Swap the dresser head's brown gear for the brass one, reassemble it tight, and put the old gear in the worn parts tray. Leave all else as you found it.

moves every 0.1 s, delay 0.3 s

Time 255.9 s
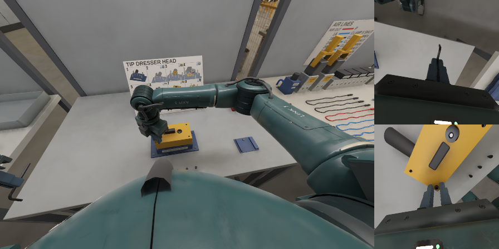C550 R470610319500600500584500446016e545552318 L387588271500600500401500483004e371535197 E490550

R500500500500439500500
R500500500500439500500
R500499500500439500500
R500500500500439500500
R500500500500438500500
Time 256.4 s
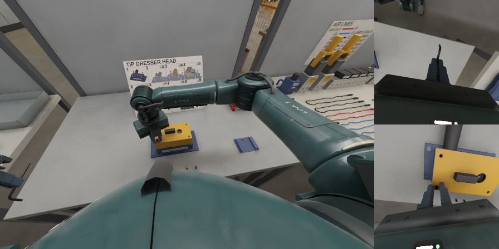C550 R470610319500600500586500552016e545548319 L387588271500600500401500483004e371535197 E490550

R500500501500439500500
R500500500500439500500
R500500500500439500500
R500500500500439500500
R500500500500439500500
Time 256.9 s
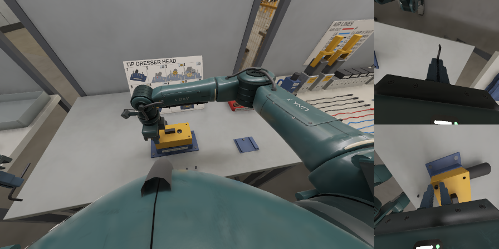C550 R470610319500600500480500598016e544545319 L387588271500600500401500483004e371535197 E490550

R500500500500439500500
R499499500500439500500
R499499500500439500500
R500500500501439500500
R500500500501439500500
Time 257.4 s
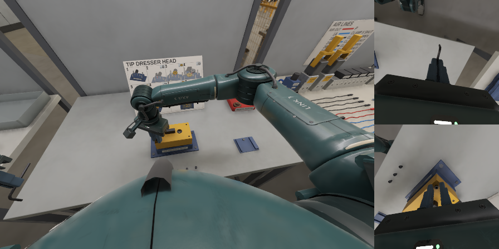C550 R470610319500600500404500526016e544543319 L387588271500600500401500483004e371535197 E490550

R500500500500439500500
R500500500500438500500
R500500500500443500484
R500500500500463500500
hold
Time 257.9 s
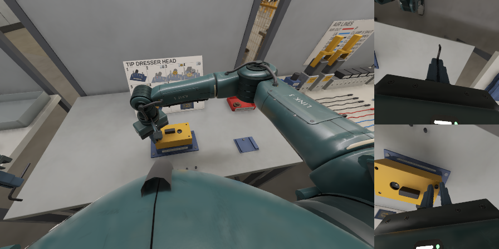C550 R470610319500600500433500425016e544542319 L387588271500600500401500483004e371535197 E490550

R500500500
R500500500500504500500
R500500500500525500500
R500500500500548500500
R500500500500559500500
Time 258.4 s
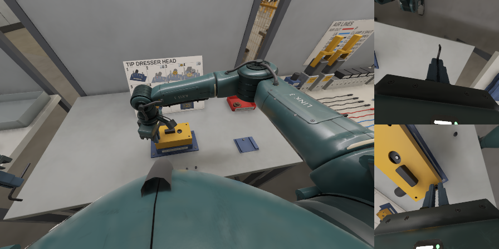C550 R470610319500600500482500402009e544541319 L387588271500600500401500483004e371535197 E490550

R500500500500561500500
R500500500499562500500
R500500500499562500500
R500500500500562500500
R500500500500562500500
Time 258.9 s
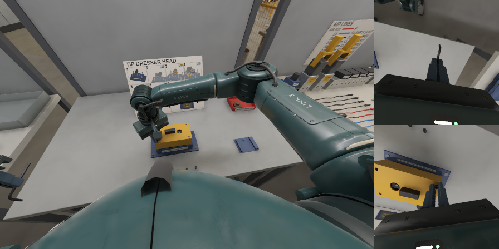C550 R470610319500600500418500443009e544542319 L386588271500600500401500483004e371535197 E490550

R500500500500562500500
R500500500500562500500
R500500500500562500500
R500500500500562501500
R500500500500562501500
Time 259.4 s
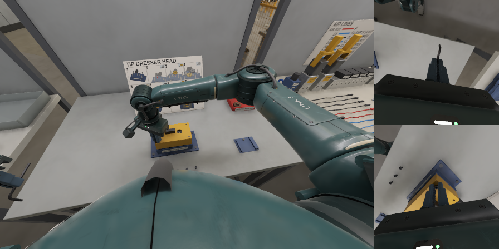C550 R470610319500600500413500550009e544544319 L386588271500600500401500483004e371535197 E490550

R500500500500562500500
R500500500500562500500
R499500500499562500500
R499500500499562500500
R499500501500562500500
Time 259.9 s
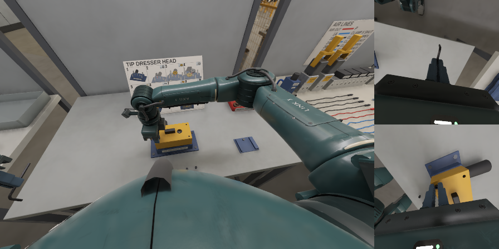C550 R470610319500600500507500600009e545546319 L387588271500600500401500483004e371535197 E490550

R500500501500562500500
R500500501500562500500
R500500501500562500500
R500500501500562500500
R500500501500562500500
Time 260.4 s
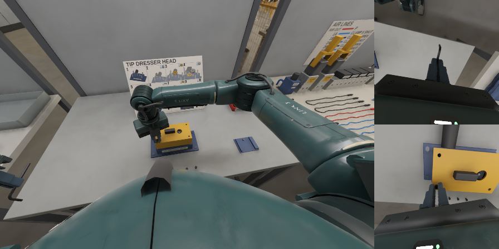C550 R470610319500600500588500547009e545549319 L386588271500600500401500483004e371535197 E490550

R500500501500562500500
R500500501500562500500
R500500501500558500500
R500500501500537500500
R500500501500514500500
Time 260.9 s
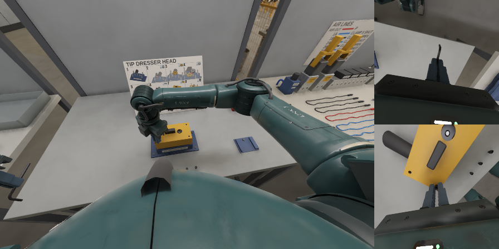C550 R470610319500600500573500432009e545553318 L387588271500600500401500483004e371535197 E490550

hold
R500500501500500500500
hold
R500500501500499500510
R500500501500497500507
